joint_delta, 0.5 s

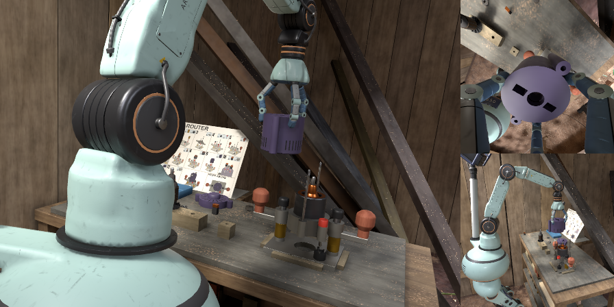R joints 29 12 94 5 67 71, 412 -221 353, 0 1 -100, -21 -98 -1, 96, tips 0 -58 147, 47 26 146, -49 27 146. Torso joints 277. Base. Camera -511 -214 422, 97 13 -18, 15 -98 9

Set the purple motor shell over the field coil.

R598547454507507401485t500527497i467480491m535478492
